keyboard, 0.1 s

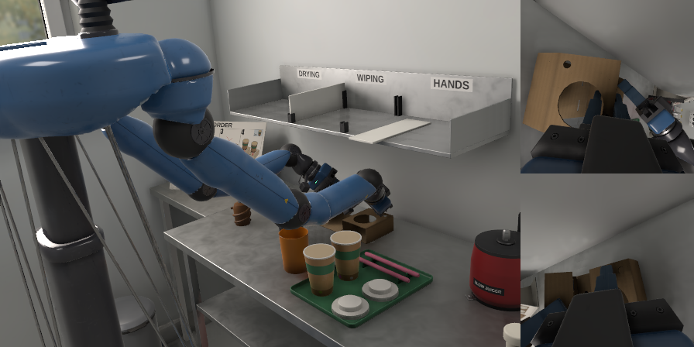R 306 654 1505, 26 68 69, 52 50 -69, 0. L 214 621 1556, 75 64 -19, 44 -68 -59, 23. Base. Camera 724, -3 31 95, 99 10 0

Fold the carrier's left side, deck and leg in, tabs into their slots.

L> f4 s1 i3 j2 x2
